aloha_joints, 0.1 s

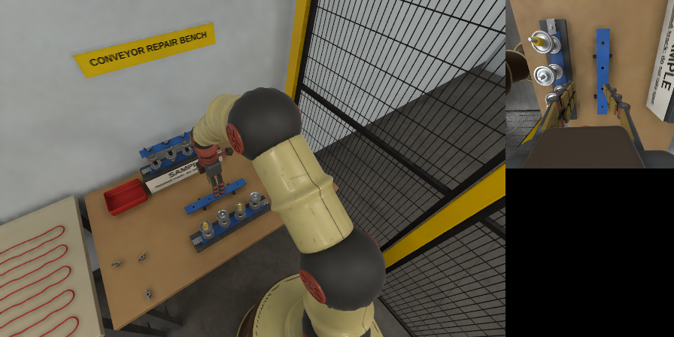R joints -15 19 32 86 1 44 -91, 594 157 155, -2 0 -100, 96 27 -2, 60. Torso joints 272. Base. Camera 51 171 937, 59 -19 -79, -30 -95 0
[-0.266, 0.323, 0.552, 1.508, 0.011, 0.770, -1.582, 0.45, 0.272, 0.000, 0.000, 0.000]

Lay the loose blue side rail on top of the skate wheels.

[-0.252, 0.437, 0.544, 1.410, 0.008, 0.750, -1.593, 0.45, 0.272, 0.000, 0.000, 0.000]
